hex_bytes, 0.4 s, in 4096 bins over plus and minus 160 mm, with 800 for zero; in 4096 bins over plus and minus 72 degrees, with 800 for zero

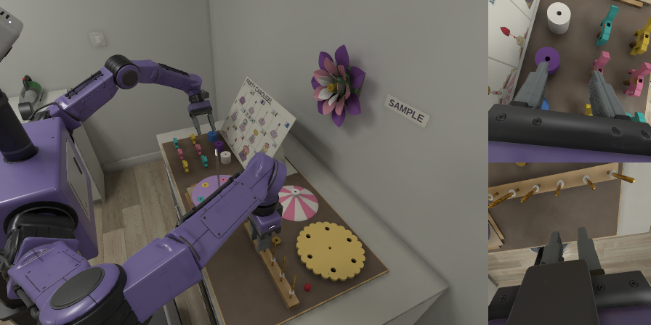R 33 565 403, -1 100 0, 41 1 -91, 24. L -171 650 1040, 29 77 -57, -89 -1 -46, 57. Camera 755, 0 63 78, 100 1 0

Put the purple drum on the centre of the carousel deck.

9D0B518C5800800800BEA7846F38EE85D83E79364C
